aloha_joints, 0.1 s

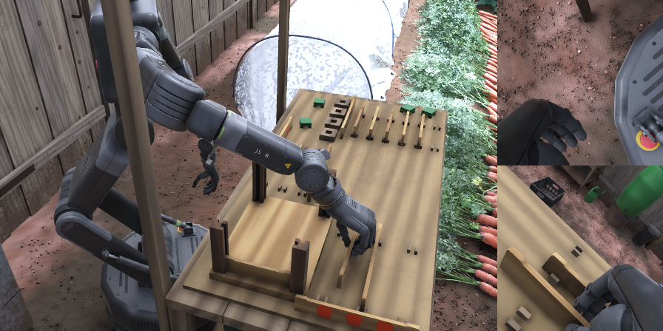R joints -53 103 21 71 101 -26 13, 450 -661 908, 0 0 -100, 93 -38 0, 3, tips 16 38 124, 21 57 126, 4 55 125, -12 51 122, -27 52 110. L joints 22 20 -96 34 65 -25 28, 170 250 411, -65 5 -76, -76 8 65, 42, tips 15 -18 125, 21 -75 125, 4 -75 125, -12 -76 122, -27 -78 109. Torso joints 325. Base. Camera 84 -1395 1672, 14 81 -57, 98 -18 -1
[0.387, 0.346, -1.679, 0.587, 1.137, -0.432, 0.490, 0.43, 0.015, -0.018, 0.125, 0.021, -0.075, 0.125, 0.004, -0.075, 0.125, -0.012, -0.076, 0.122, -0.027, -0.078, 0.109, -0.917, 1.800, 0.372, 1.233, 1.768, -0.446, 0.224, 0.03, 0.016, 0.038, 0.124, 0.021, 0.057, 0.126, 0.004, 0.055, 0.125, -0.012, 0.051, 0.122, -0.027, 0.052, 0.110, 0.325, 0.000, 0.000, 0.000]

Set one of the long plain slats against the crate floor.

[0.387, 0.346, -1.679, 0.587, 1.137, -0.431, 0.490, 0.43, 0.015, -0.018, 0.124, 0.021, -0.075, 0.125, 0.004, -0.075, 0.125, -0.012, -0.076, 0.122, -0.027, -0.077, 0.109, -0.781, 1.764, 0.351, 1.262, 1.699, -0.545, 0.237, 0.00, 0.016, 0.052, 0.119, 0.021, 0.049, 0.123, 0.004, 0.053, 0.124, -0.012, 0.049, 0.121, -0.027, 0.052, 0.110, 0.325, 0.000, 0.000, 0.000]
